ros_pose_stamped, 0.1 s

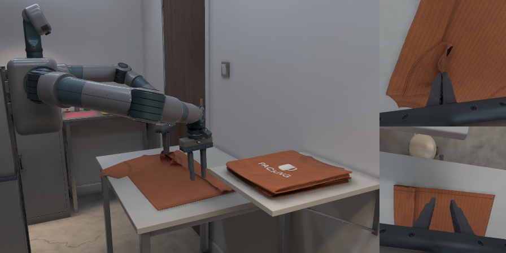R 616 -361 903, 5 0 -100, -100 0 -5, 40. L 651 111 869, 0 0 -100, -81 -59 0, 3. Base. Camera 61 -1531 1411, 40 89 -23, 91 -41 -1
right_pose: {position: {x: 0.6155, y: -0.3607, z: 0.9026}, orientation: {x: -0.708, y: 0.706, z: -0.017, w: 0.018}}
right_gripper: {position: 0.0396}
left_pose: {position: {x: 0.6515, y: 0.1106, z: 0.8687}, orientation: {x: 0.891, y: -0.454, z: 0.002, w: 0.001}}
left_gripper: {position: 0.0026}
base: {forward: 0.0000, left: 0.0000, turn_left: 0.000}

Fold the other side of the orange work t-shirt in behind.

right_pose: {position: {x: 0.6155, y: -0.3606, z: 0.9025}, orientation: {x: -0.708, y: 0.706, z: -0.017, w: 0.018}}
left_pose: {position: {x: 0.6321, y: 0.1113, z: 0.8528}, orientation: {x: 0.871, y: -0.492, z: -0.001, w: 0.005}}
left_gripper: {position: 0.0000}
base: {forward: -0.0001, left: 0.0000, turn_left: 0.000}
